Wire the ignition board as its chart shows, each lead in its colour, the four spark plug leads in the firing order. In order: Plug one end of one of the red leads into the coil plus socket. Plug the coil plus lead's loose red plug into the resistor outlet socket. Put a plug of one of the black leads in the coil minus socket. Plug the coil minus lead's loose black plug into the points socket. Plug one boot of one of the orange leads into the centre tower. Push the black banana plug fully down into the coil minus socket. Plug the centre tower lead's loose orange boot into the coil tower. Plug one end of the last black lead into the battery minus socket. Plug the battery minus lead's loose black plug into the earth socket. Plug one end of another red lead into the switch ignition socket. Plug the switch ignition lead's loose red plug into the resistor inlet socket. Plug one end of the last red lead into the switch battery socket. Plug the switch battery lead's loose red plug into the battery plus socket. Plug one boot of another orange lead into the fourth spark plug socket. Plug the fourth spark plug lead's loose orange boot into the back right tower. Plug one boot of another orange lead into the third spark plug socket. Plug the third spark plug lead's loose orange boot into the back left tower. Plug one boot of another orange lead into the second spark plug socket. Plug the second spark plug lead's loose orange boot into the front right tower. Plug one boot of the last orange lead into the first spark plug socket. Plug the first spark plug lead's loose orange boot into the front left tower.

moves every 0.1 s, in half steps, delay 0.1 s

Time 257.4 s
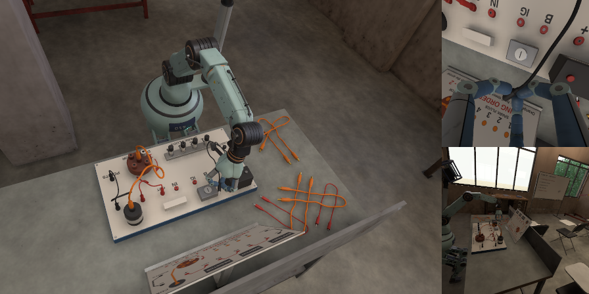C551 R526722391475595484593529525007t500486632i507506630m493508631e504651478

R507458580510440533500
R507474580513442532500
R508488583515442534500
R508498586515444534500
R509504584518444533500
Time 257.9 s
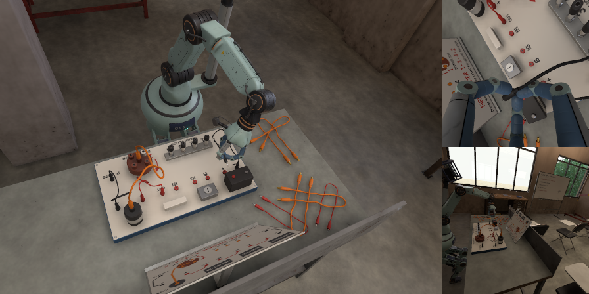C551 R527712413459587473551546573007t500486632i507507630m493508631e501638496

R507510580518444533500
R506520572519444534500
R505528566520446537500
R507540558521448538500
R504550551523450540500
